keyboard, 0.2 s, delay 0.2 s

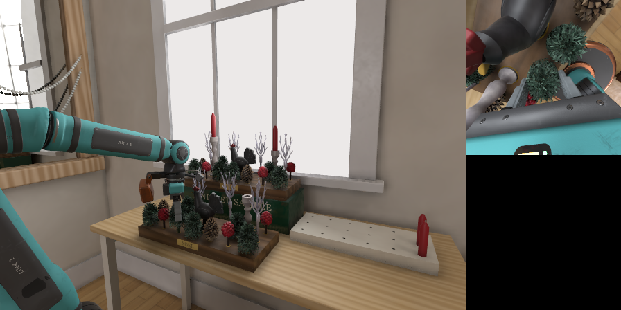R -204 337 859, 0 100 0, 26 0 -97, 58. Camera 445, 0 15 99, 100 2 0

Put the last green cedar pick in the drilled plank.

> f5 x6
